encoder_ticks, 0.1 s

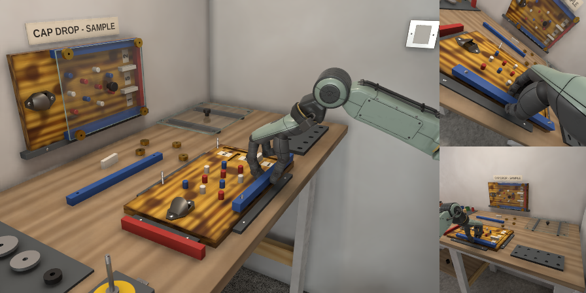R joints -51 -12 122 -7 -73 13, 345 316 45, 0 3 -100, 79 61 2, 15, tips 19 38 149, 31 72 150, 8 73 149, -14 51 67. Torso joints 741. Base. Camera -375 684 455, 87 -30 -39, -32 -95 0
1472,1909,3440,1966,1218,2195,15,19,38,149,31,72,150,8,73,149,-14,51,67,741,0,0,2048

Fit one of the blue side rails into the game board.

1472,1906,3429,1965,1233,2198,0,22,54,144,30,64,148,7,67,147,-14,51,68,741,0,0,2048
